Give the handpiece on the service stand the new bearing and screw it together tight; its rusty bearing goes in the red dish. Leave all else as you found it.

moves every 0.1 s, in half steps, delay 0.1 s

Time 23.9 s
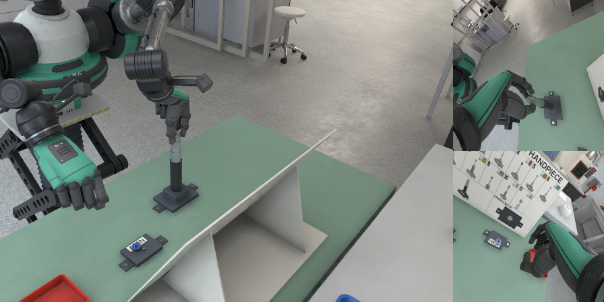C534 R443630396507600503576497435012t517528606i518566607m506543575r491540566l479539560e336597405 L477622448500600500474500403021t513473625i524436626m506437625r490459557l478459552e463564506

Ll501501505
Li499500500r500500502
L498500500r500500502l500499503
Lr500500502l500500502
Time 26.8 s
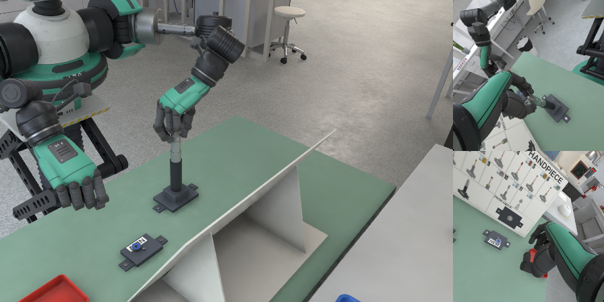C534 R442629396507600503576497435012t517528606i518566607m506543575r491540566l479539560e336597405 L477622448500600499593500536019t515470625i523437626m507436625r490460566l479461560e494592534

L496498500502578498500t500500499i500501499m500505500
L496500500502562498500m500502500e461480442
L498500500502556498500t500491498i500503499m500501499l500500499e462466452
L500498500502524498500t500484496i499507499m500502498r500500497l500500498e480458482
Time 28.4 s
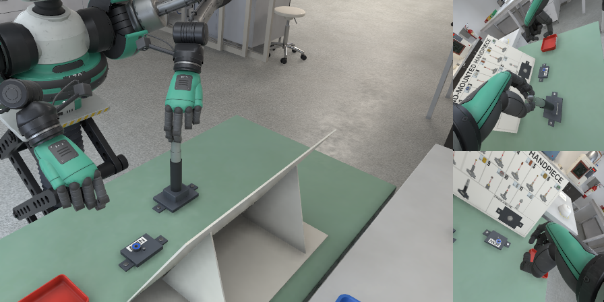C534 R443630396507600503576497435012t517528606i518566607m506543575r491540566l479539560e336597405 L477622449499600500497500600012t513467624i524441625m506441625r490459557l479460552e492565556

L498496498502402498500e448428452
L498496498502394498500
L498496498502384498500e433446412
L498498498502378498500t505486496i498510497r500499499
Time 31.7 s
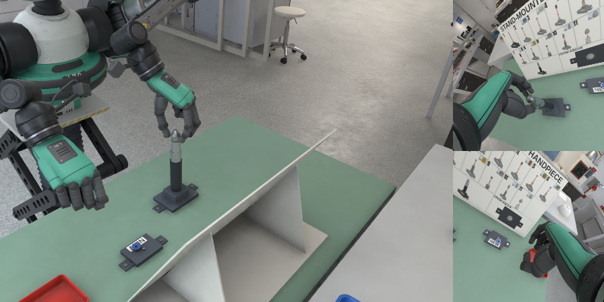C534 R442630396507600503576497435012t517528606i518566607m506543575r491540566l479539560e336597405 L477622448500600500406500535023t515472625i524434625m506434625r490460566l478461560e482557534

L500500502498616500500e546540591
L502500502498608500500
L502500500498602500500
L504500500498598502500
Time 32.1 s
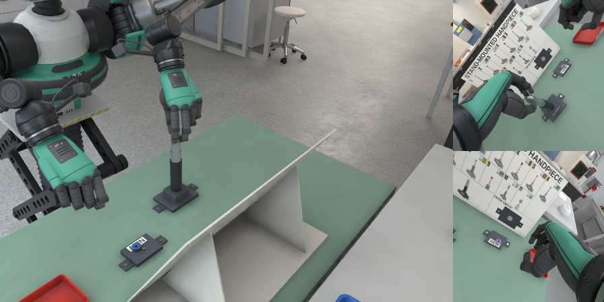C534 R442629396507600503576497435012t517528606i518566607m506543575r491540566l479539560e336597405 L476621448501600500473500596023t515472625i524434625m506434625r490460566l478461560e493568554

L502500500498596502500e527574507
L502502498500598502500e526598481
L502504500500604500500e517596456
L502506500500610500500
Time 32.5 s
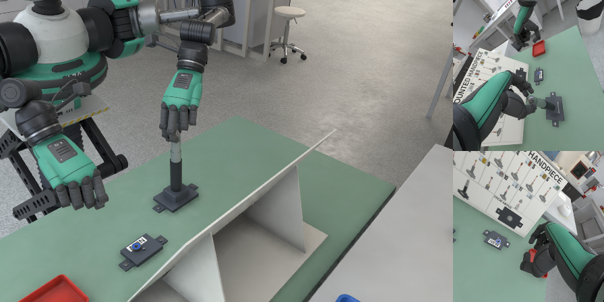C534 R442630396507600503576497435012t517528606i518566607m506543575r491540566l479539560e336597405 L477622448501600500544499590023t515472625i524434625m506434625r490460566l478461560e498586551

L500500500500616500500
L496502500502620500500t500494500i500505500m500504500
L496500499502622500500e459504384
L496500499500612500500t500494500i500505500m500504500
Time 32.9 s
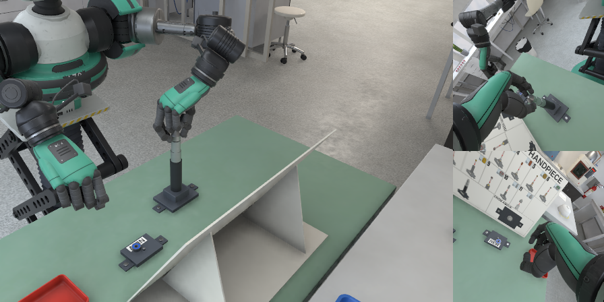C534 R442629396507600503576497435012t517528606i518566607m506543575r491540566l479539560e336597405 L477621449501600500594499534018t515469625i524437626m506436625r490460566l478461560e495591537

L496500500500586500500t500500499i500506500m500504500
L496500500502564498500i500501500m500504500e462484434
L496500500502556498500t499499499m500505500e463472444
L498500500502548498500t499491498i499503498m500500499l501500499e465456458
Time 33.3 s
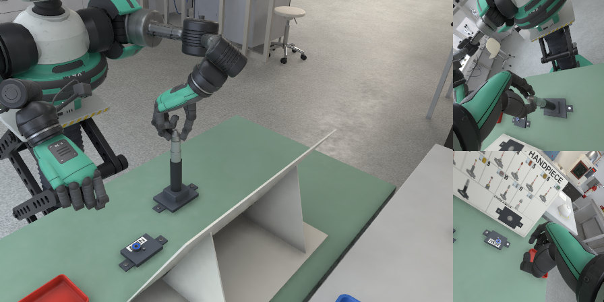C534 R442629396507600503576497435012t517528606i518566607m506543575r491540566l479539560e336597405 L477622449499600499595501470016t516471625i524440626m506441625r490460566l478461560e484588517

L500498498502490498500t500484496i499507498m500501498r500499498l501499498e499460512
L502498500502422498500t501480495i499508498m500503498r500500497l501500497
L502498504500386500500t501487496i499507498m500502499r500500497l501500497e562490611
L500496504498380502500t502487497m500503499r500500497
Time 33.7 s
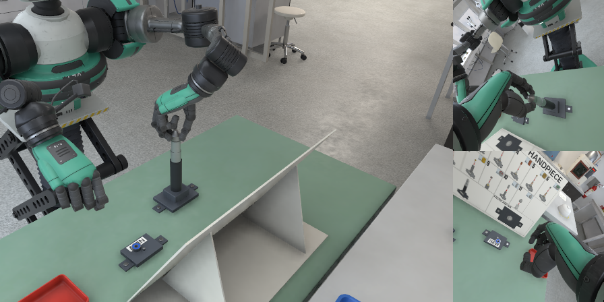C534 R443630396507600503576497435012t517528606i518566607m506543575r491540566l479539560e336597405 L477622448501600500600499509012t513468624i525440626m506441624r490460563l479461557e490583527

L500496502498378502500t504486496i498508497m500504498r500500497l501500497e539478618
L498498500500378502500t505485496i498509497m500505498r500500497
L498496500498386502500t506484495m500506498r500500497l500500498e505454588
L498496500498394500500m500505498r500499497l500500498
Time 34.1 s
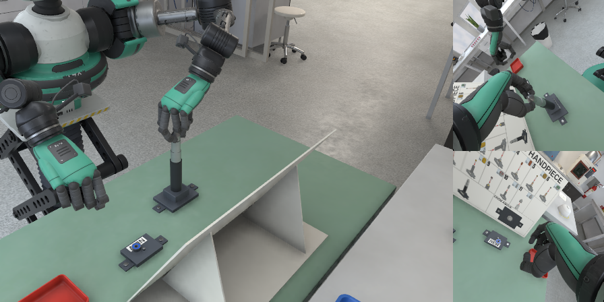C534 R442629396507600503576497435012t517528606i518566607m506543575r491540566l479539560e336596405 L477622448500600501565499576012t513468625i524441626m506441624r490460560l480461554e496579545

L496496500498400500500
L496496500498406500500i498510497l500499498e471426524
L496496500500408500500
L494496499500406500500t506484495r499499499
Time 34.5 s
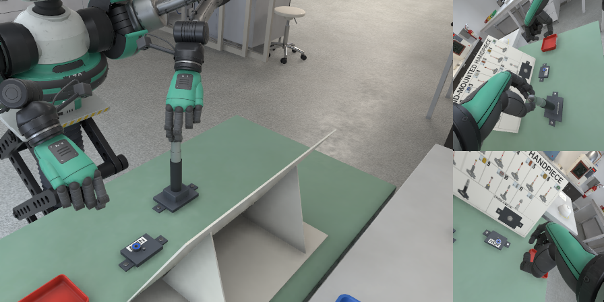C534 R443630396507600503576497435012t517528606i518566607m506543575r491540566l479539560e336597405 L477622449499600500490500599012t514468625i525440626m506441624r490459558l479460552e490562555

L496496499500404500500e445420461
L496496499502398500500t507484495r500499499l500499499
L496498497502388498500e432440420
L496498497502380498500
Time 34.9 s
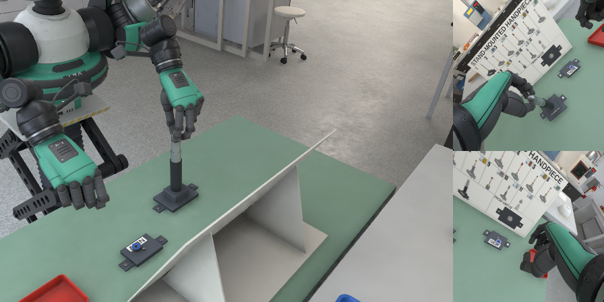C534 R443629396507600503576497435012t517528606i518566607m506543575r491540566l479539560e336596405 L477622449498600500432499573012t514468625i525440626m506441624r490458557l478459551e482550549

L495498495502378498500t507484495i497510496r500499499l500499500e457502399
L497498494502378498500e481536398
L498498496502378500500
L498498496502378500500
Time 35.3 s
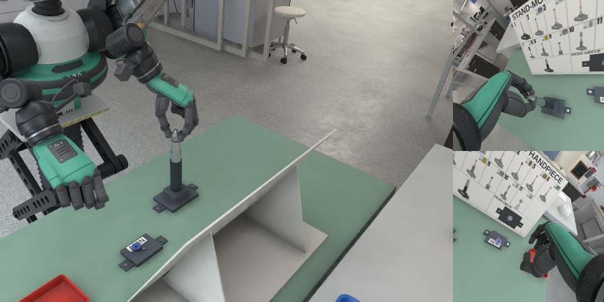C534 R442629396507600503576496435012t517528606i518566607m506543575r491540566l479539560e336597405 L477622449499600499400499492012t515468625i524440626m506441624r490457556l478458551e473549530

L497498494502378500500e475556414
L497498494502378500500t504491498i499506498m500503499e492580422
L502500498502378500500t500499500i500501500m500501500e472554435
L502500498502402500500t499502500i500501500m500500499e451518450
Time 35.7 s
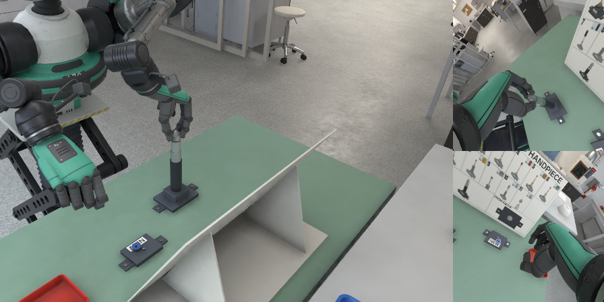C534 R442629396507600503576497435012t517528606i518566607m506543575r491540566l479539560e336597405 L476622449499600500444499417013t516467625i524439626m506441624r490457556l478458551e468561512

L502496498500448498500t500501500i500499500m500498500
Lt501502500i500498500m500498500
L500498500t500503500i499497500m500498500
Lt500504500i499496500m500497500
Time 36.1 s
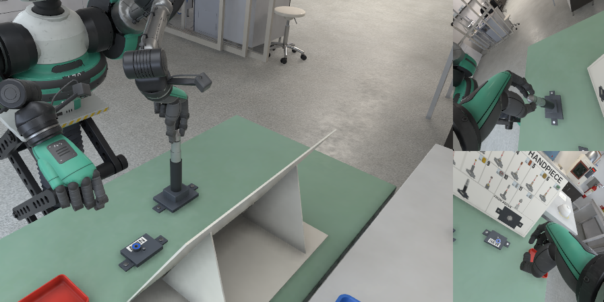C534 R442629396507600503576497435012t517528606i518566607m506543575r491540566l479539560e336597405 L476621448500600500474500403018t515470625i524437626m506438625r490457556l478458551e462563506

Lm500497500
L500500500500522500500m500499500r500501502l500501501
L498502502502568500500t500500499r500501504l500502504e536496532
L498500502500606500500t500499499i500500499m500500501l501503504
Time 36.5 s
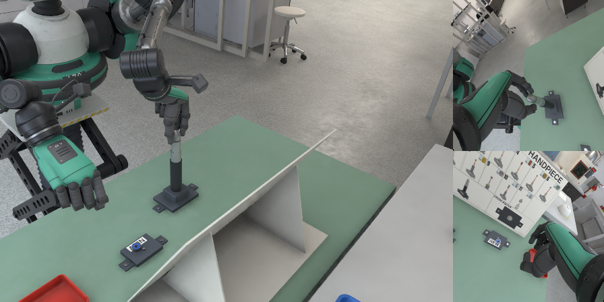C534 R442629396507600503576497435012t517528606i518566607m506543575r491540566l479539560e336597405 L476622448500600501454501411024t515473625i524434626m506435625r490458558l478459552e465563509

L500496500498620500500t500499500m500499501r500501506l501501505
L500496502500620498500
L500498502500620498500r500501505l500500503
L500500500500620500500r500500502
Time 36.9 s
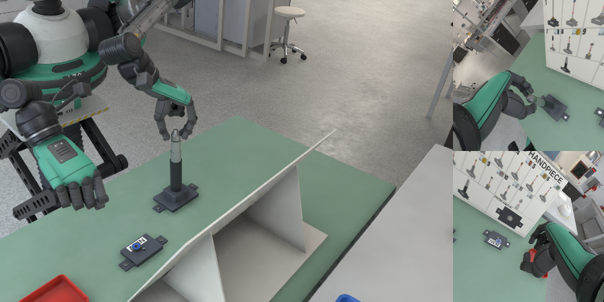C534 R442629396507600503576497435012t517528606i518566607m506543575r491540566l479539560e336597405 L477621448500600500405500469023t515473625i524434625m506435626r490459563l479460557e472558519

L500500500500620500500r500500502l500500502e552498596
L500500502500620500500
L500498502500620500500e555532602
L500500502498616500500
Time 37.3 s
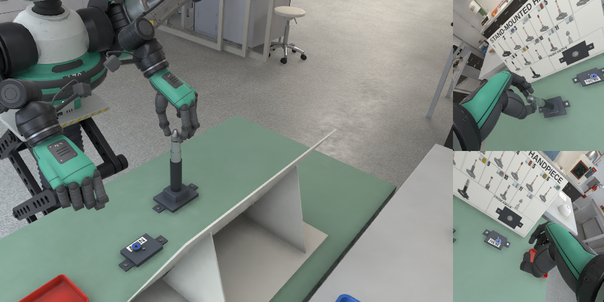C534 R442629396507600503576497435012t517528606i518566607m506543575r491540566l479539560e336597405 L476621448500600501417500555023t515472625i524434625m506435626r490460566l478461559e484557539

L502500502498608500500e539550574
L502502502498602500500
L502500500498598500500
L502502498500596502500e527574507
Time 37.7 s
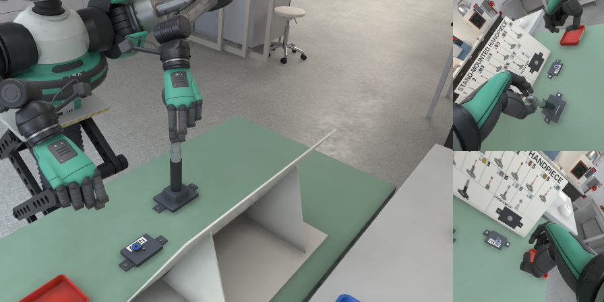C534 R442629396507600503576497435012t517528606i518566607m506543575r491540566l479539560e336597405 L477621448501600500481500598023t515472625i524434625m506435626r490460566l478461559e493568554

L502502498500598502500e526598483
L502504500500604502500e519602455
L502502502500610500500t500495500i500503501m500505500
L500502500500616500500t500494500i500504501
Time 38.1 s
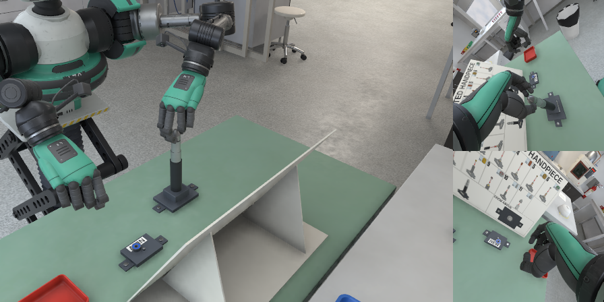C534 R442630396507600503576497435012t517528606i518566607m506543575r491540566l479539560e336597405 L477621448501600500553500585023t515472625i524434625m506435626r490460566l478461559e498586551

L498498498500620500500t500494500i500505500m500506500e473514397
L496502499500622500500t500499500i500507500m500506500
L494500501500584500500t500498499i500503499m500501499
L496502500502494500500t500492497i499504498m500502498r500500499e503498506
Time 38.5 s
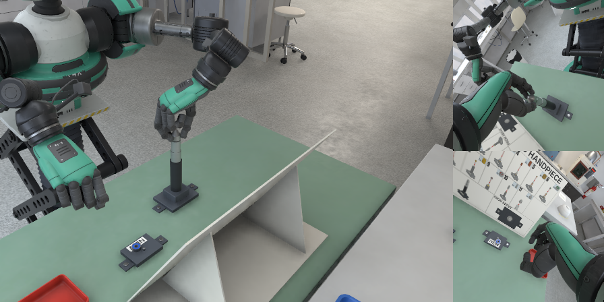C534 R442630396507600503576497435012t517528606i518566607m506543575r491540566l479539560e336596405 L477621448499600499599501512015t515471625i524440626m506442626r490460566l478461559e491591528

L500500502504416500500t501484495i499503498m500503498r500500497l501500498e532494577
L500498504502384500500
L498498502500382500500i499505498m500504498r500500497l501500497
L496498500498388500500t503486496i499507498m500506497r500500497e510466583
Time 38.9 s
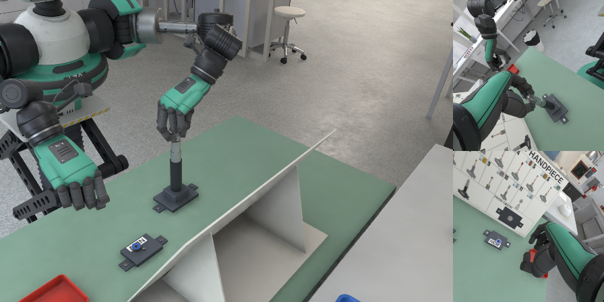C534 R443629396507600503576497435012t517528606i518566607m506543575r491540566l479539560e336597405 L477622449501600501574499567012t514467624i524439625m506441625r490460563l479461558e496590541

L496498500498392502500t504485496m500507497l500500498
L496498500500396502500t504484495r500500497l500500498
L496498500500400500500l500500498
L494498499502398500500m499507497r499500497l500499498
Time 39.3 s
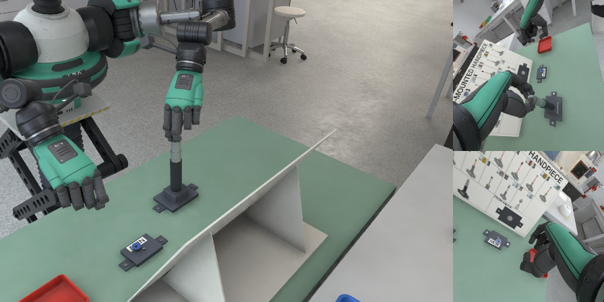C534 R443630396507600503576497435012t517528606i518566607m506543575r491540566l479539560e336596405 L477622449499600500505500600012t513467624i524440625m507441625r491460560l479460555e498583554

L494500499502394500500e481446462
L494500499502388500500r500499498l500499498
L496500499502382498500e466448418
L496500497502378498500
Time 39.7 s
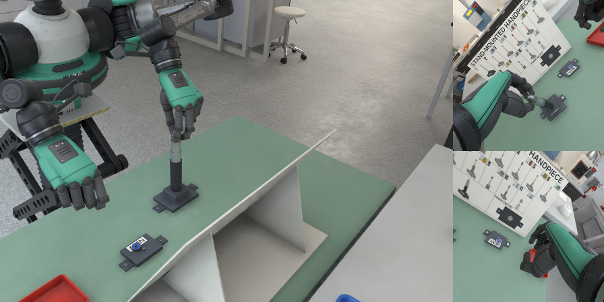C534 R443629396507600503576497435012t517528606i518566607m506543575r491540566l479539560e336597405 L477621449499600500432499573012t513467624i524440625m506441625r490459557l478459552e494573549

L496500497504378498500t505485496i498507498r499499499l500499499
L498500496504378500500e443476396
L498500498502378500500e434474403
L498500498502378500500r500498499e423468413
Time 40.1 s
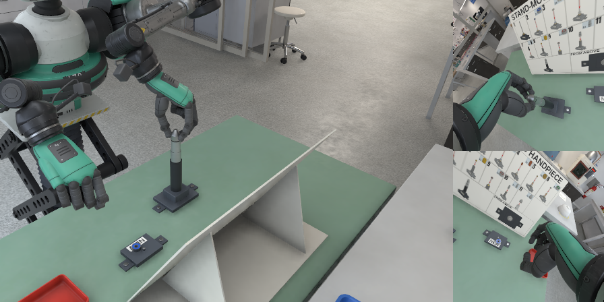C534 R442629396507600503576497435012t517528606i518566607m506543575r491540566l479539560e336597405 L477621449499600499400499493012t515467624i524439626m506441625r490458556l478458551e485566529

L500500498502378500500e420474421
L500498498502378500500
L500500500502378500500e439514433
L502498500502400500500e435498450
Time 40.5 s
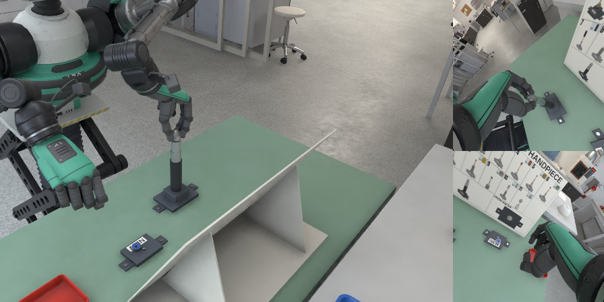C534 R442629396507600503576497435012t517528606i518566607m506543575r491540566l479539560e336597405 L476622449499600500453499412011t516467625i524438626m506442624r490457556l478458551e467563509

L502492498500448498500
L500490500500484500500
L502490502500498500500e492494497
L502492500t500491497i499507498m500505498e490492499
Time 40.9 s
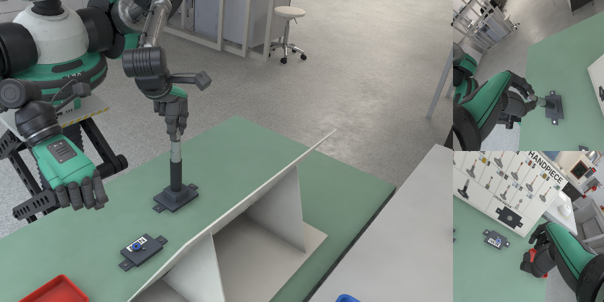C534 R442629396507600503576497435012t517528606i518566607m506543575r491540566l479539560e336597405 L476621449500600500475500403012t517466625i524438626m506442625r490457556l478458551e462563506

hold
Lt500489496i499508497
Lt500490497i499507498
hold
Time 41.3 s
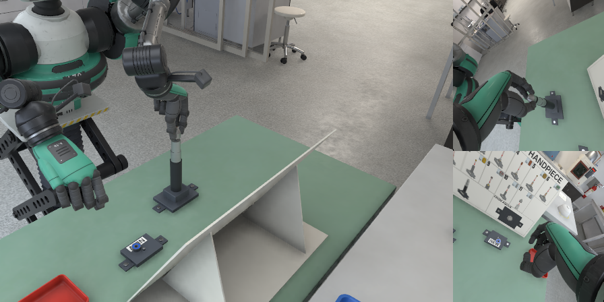C534 R442629396507600503576497435012t517528606i518566607m506543575r491540566l479539560e336597405 L476620448500600500474500403012t516467624i524439626m506442625r490457556l478458551e461562506

hold
hold
L500502502
hold
hold
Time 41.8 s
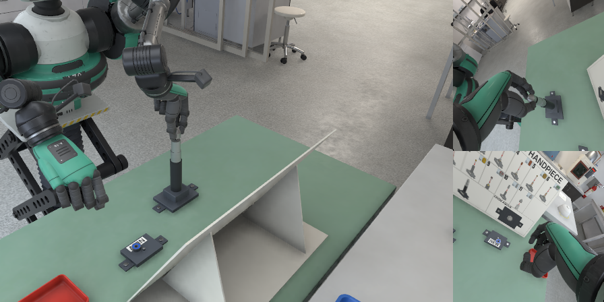C534 R442629396507600503576497435012t517528606i518566607m506543575r491540566l479539560e336597405 L476620448500600500474500403012t516467624i524439626m506442625r490457556l478458551e461562506

hold
L500498500
L500496500500508500500
L500496500500548500500e525494521
L498496502500592500500e556496543
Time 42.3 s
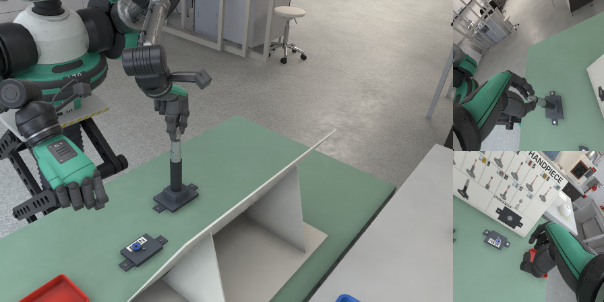C534 R442629396507600503576497435012t517528606i518566607m506543575r491540566l479539560e336597405 L476620448500600500472500404012t515467624i524439626m506442625r490457556l478458551e461562506

L500492500500614500500
L500490500500618498500t501488497m500505497
L498490500500618498500i498507498m500506497
L498492502500610500500t501487496
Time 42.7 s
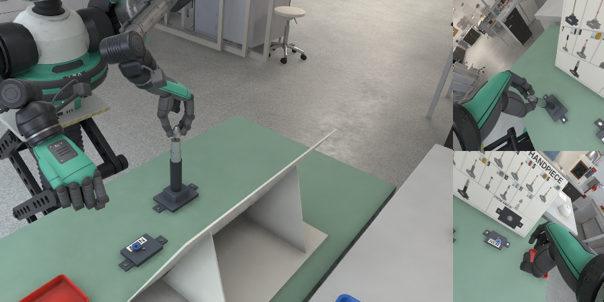C534 R443629396507600503576497435012t517528606i518566607m506543575r491540566l479539560e336597405 L477619448500600500414500450012t515467624i524439626m506442625r490457556l478458551e471558518

L500494502500568500500e527488553
L500498502500524500500
Lt500489497
Lt500491498i499506498m500505498
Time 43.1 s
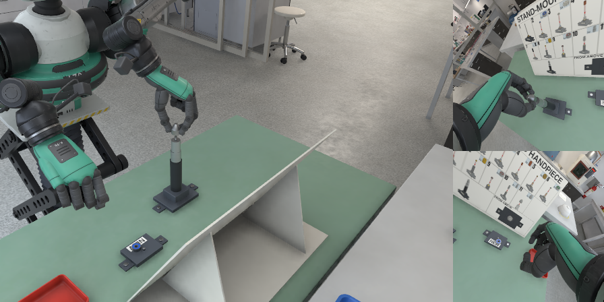C534 R442629396507600503576497435012t517528606i518566607m506543575r491540566l479539560e336597405 L477618449500600500400500500012t515467624i524439626m506442625r490457556l478458551e477555529

L500496500500500500500
L502486504
L505476509500504500500t500490497
L511480525500518500500
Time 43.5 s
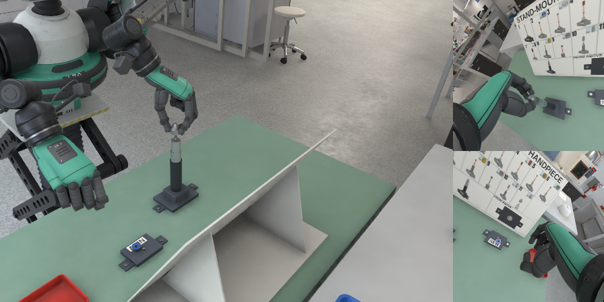C534 R442630396507600503576497435012t517528606i518566607m506543575r491540566l479539560e336597405 L477617449500600500400500500012t515468625i524439626m506442625r490457556l478458551e477555529

L519492542500530500500
L523506552500536500500
L524518549500538500500t500489497e532510581
L519528540500538500500t501488496i499507498m500505497
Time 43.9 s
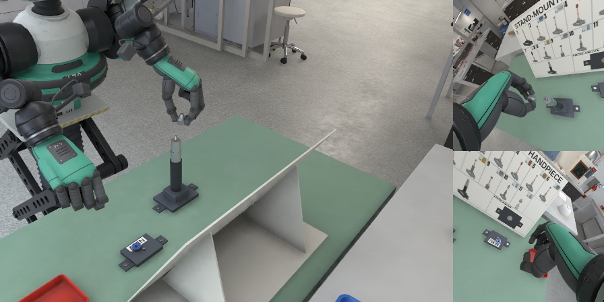C534 R442629396507600503576497435012t517528606i518566607m506543575r491540566l479539560e336597405 L480615456500600500402500519012t515468625i524439626m506442625r490457556l478458551e483555541

L514532531500538500500t501486496m500506497
L511538523500538500500
L510542519500538500500t501488497
L508548519500538500500t500490497i499506498m500505497
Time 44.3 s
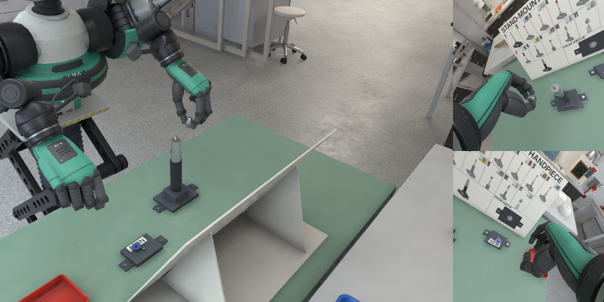C534 R442629396507600503576497435012t517528606i518566607m506543575r491540566l479539560e336597405 L484622463500600500411500546012t515467625i524439626m506442625r490457556l478458551e489560555

L508550519500538500500t500491497m500505498e516532544
L508554517500538500500e513532543
L508554515498538500500t501490497e511534541
L506556517498536500500
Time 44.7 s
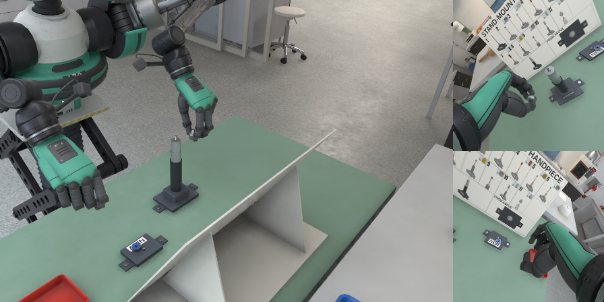C534 R442629396507600503576497435012t517528606i518566607m506543575r491540566l479539560e336597405 L486634467500600500431500572012t514468624i524439625m506442624r490457556l478458551e494569566

L508554517498536500500t501488497
L508554517500538500500t501490498
L508554517500538500500
L508554517498538500500t501488496
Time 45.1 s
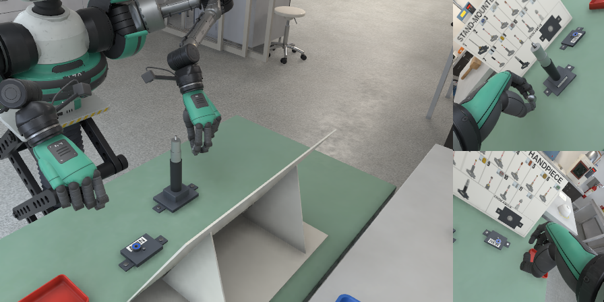C534 R442629396507600503576497435012t517528606i518566607m506543575r491540566l479539560e336597405 L488646470500600500453500588012t514468625i524439625m506442625r490457556l478458551e495577574

L508554517498536500500t502487496i498507498m500506497
L508548513500534500500t502486496e504534520
L505542511500528500500
L505534507500518500500t501487496
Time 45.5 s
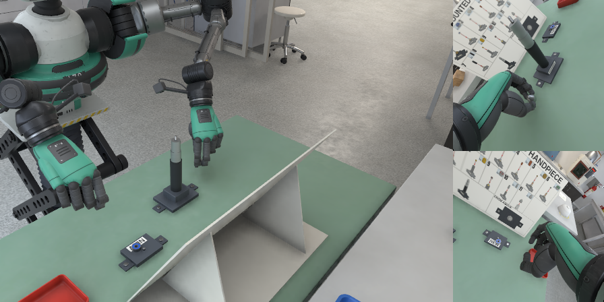C534 R442630396507600503576497435012t517528606i518566607m506543575r491540566l479539560e336597405 L490657473500600500478500598012t515467625i524439626m506442625r490457556l478458551e496584578

L500528504t501489497i499507498
L500524502t500491497i499506498m500505498
L500520500t500493498i499504498m500503498
L500512500t500498500i499501500m500501500
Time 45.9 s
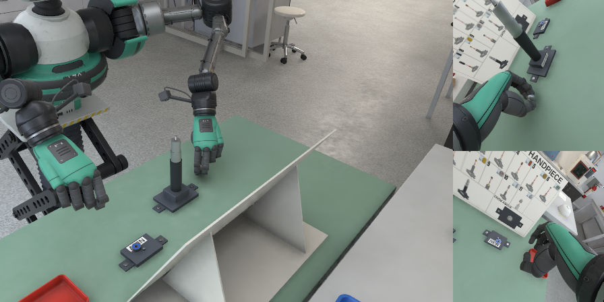C534 R442629396507600503576497435012t517528606i518566607m506543575r491540566l479539560e336597405 L490664474500600500483500599012t515467625i524439626m506442625r490457556l478458551e497586577

L500504500500498500500t501500500i500499500m500499500
Lt500501500i500499500m500499500
Lt500502500i500498500m500498500
Lt500503500i500498500m500498500
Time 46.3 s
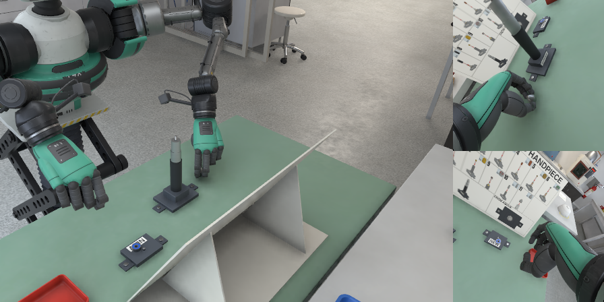C534 R442629396507600503576497435012t517528606i518566607m506543575r491540566l479539560e336597405 L490664474500600500483500598015t515468625i524437626m506440625r490457556l478458551e497586577

Lt500506500i500495500m500494500r500501501l500501501
L498502502t500510500i500492500m500490500r500501502l500500503
Lt500510500i500492499m500493500r500502506l500501504
Lt500508500r500501504
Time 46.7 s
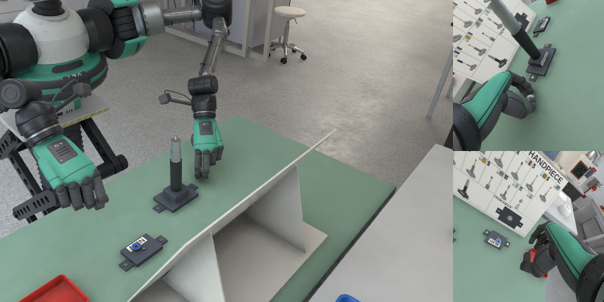C534 R442629396507600503576497435012t517528606i518566607m506543575r491540566l479539560e336597405 L490664474500600500483500598024t515472624i524432626m506434625r490458557l478459552e497586577

Lt500505500i500499500m501500500r500501507l501502505
L500498500i500502500r500501505l501502503
L500486500t500501500i500499500r500501504l501501503
L500470500t501493500i499500500m500502500r500500501
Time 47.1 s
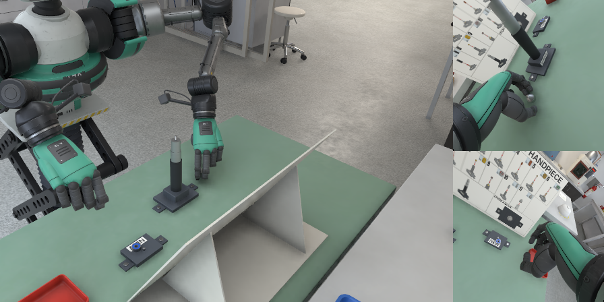C534 R442629396507600503576497435012t517528606i518566607m506543575r491540566l479539560e336597405 L490664474500600500482500598034t515479624i524428625m506431625r490460564l478461558e497586577

L498452500t501487498i499502500m500504499r500500497l500499498
L498440496t500499500i500501500m500499500r500500501l500500501
L494426487500506500500t500501500m500499500r500500501e494472501
L489416477500514500500t499505501i501501500m500498501r500500502e495464493
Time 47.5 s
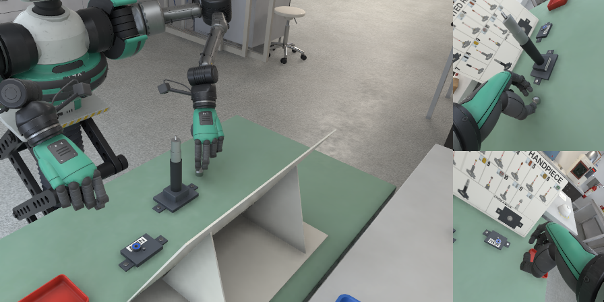C534 R442629396507600503576497435012t517528606i518566607m506543575r491540566l479539560e336597405 L490655474500600500482500598025t516471623i523430625m507433624r490460564l478461558e496584579

L486406471500518500500e496466482
L486404469500518500500e497470478
L486402467500518500500e497470476
L484402466498520500500e496468470
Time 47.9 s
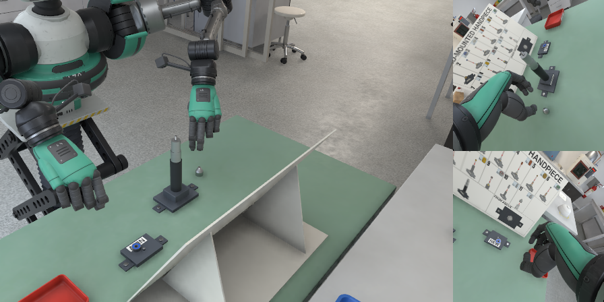C534 R442630396507600503576497435012t517528606i518566607m506543575r491540566l479539560e336597405 L487636469500600500494500600030t515475624i524430625m507431625r490460566l478461560e495577576

L479410458500522500500e499474458
L475418447500522500500e497468444
L468450433500518500500
L465478428500516500500
